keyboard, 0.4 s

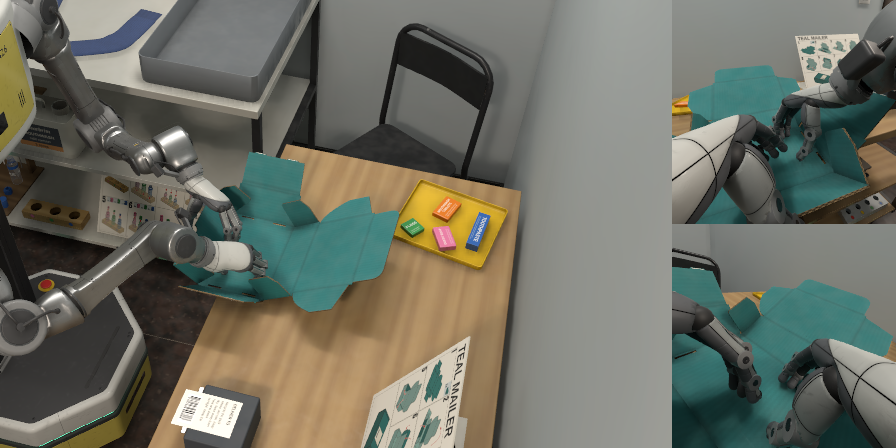R -152 1355 1163, 4 94 34, 100 -7 7, 54, tips 13 17 134, 25 86 136, 6 87 135, -12 88 131. L -227 1328 1217, -7 85 -53, -96 9 27, 86, tips 10 3 133, 25 -100 136, 7 -100 135, -11 -100 131. Base. Camera 2137, 4 72 70, 100 -5 0

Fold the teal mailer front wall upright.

R> z5 thumb 0 -1 0 ring 0 -1 0 L> d22 r2 s6 i9 q1 j13 x20 thumb 0 -3 0
